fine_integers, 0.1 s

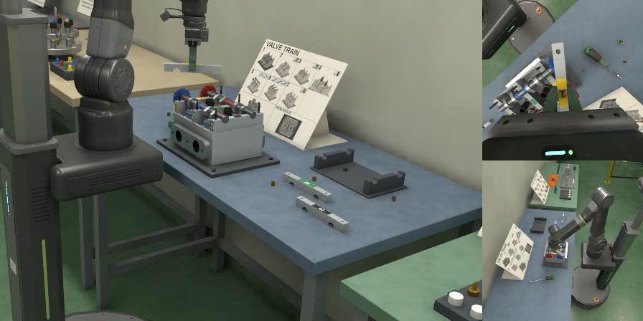R 400 111 243, -1 0 -100, 56 83 0, 18. Base. Camera -646 -1530 695, 57 74 -36, 81 -59 5
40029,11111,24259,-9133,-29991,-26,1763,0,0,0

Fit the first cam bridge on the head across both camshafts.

40698,8825,23528,-3433,-31242,-35,0,12,20,-2
